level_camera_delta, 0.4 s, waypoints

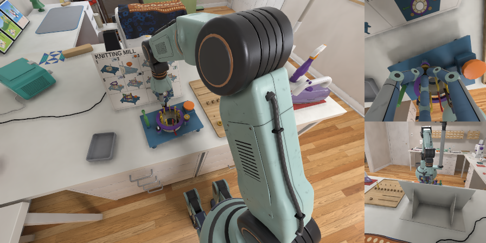R -91 510 463, -1 100 0, 87 0 -49, 7, tips 0 -12 146, 9 7 146, -10 4 146. Camera 642, 0 83 56, 100 0 0

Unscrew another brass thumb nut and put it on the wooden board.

R500504500500389500501t500500501i502499501m500502501
